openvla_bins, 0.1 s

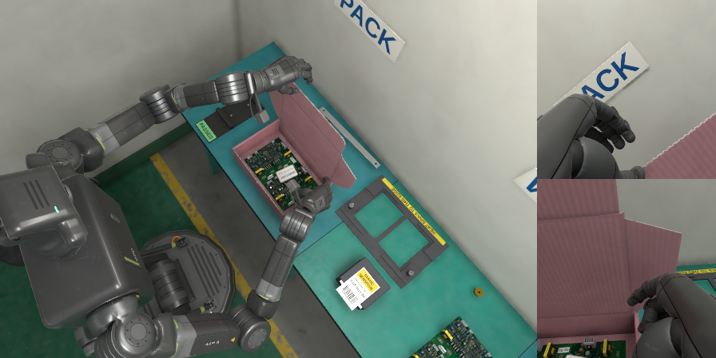R 131 15 1132, -19 -32 93, 95 -29 10, 57, tips 15 -2 124, 15 96 125, 6 44 74, -10 40 66, -22 39 59. L 90 -260 1015, 49 3 87, -73 56 39, 28, tips 15 -25 125, 21 -68 125, 4 -69 125, -13 -69 122, -27 -71 109. Base. Camera 1244, 1 -35 -94

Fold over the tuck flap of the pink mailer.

139 137 119 138 128 136 152 128 128 128 128 128 128 128 128 128 128 128 128 128 128 128 128 128 128 128 128 128 75 128 128 128 128 128 128 128 128 128 128 128 128 128 128 128 128 128 128
